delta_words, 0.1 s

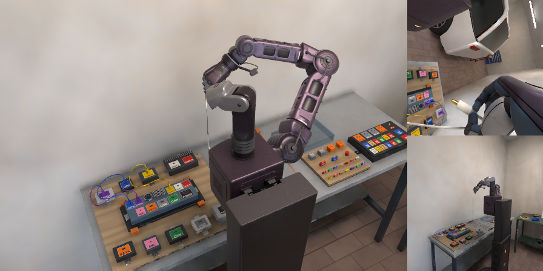R -24 743 1086, -43 86 28, -63 -6 -77, 0, tips 15 31 90, 16 45 92, 6 38 53, -9 36 47, -18 35 42. Base. Camera 1311, -4 65 75, 100 6 0

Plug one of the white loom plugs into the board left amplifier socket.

R right 0t500505498i501495497r500500500l500500500 B500500500
